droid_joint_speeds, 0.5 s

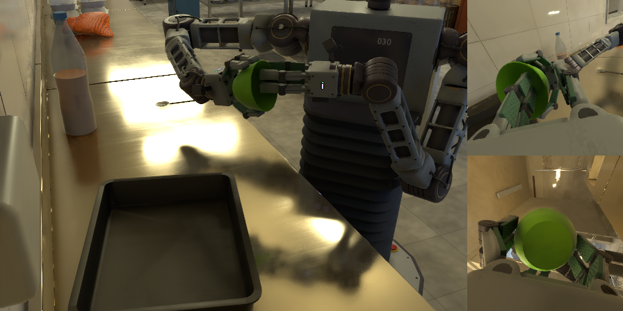R joints 34 87 -42 129 35 30 -28, 505 -171 254, 43 87 25, -8 32 -94, 98. L joints 27 -5 -26 122 -119 70 -23, 461 -156 265, 16 -99 -5, -99 -16 2, 46. Torso joints 251. Camera 1372 167 591, -80 -36 -48, -41 91 0

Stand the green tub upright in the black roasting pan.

[0.00, 0.00, 0.00, 0.00, -0.01, 0.00, 0.01, 0.21, -0.01, 0.00, 0.00, 0.00, 0.01, -0.01, -0.01, 1.00, 0.000]
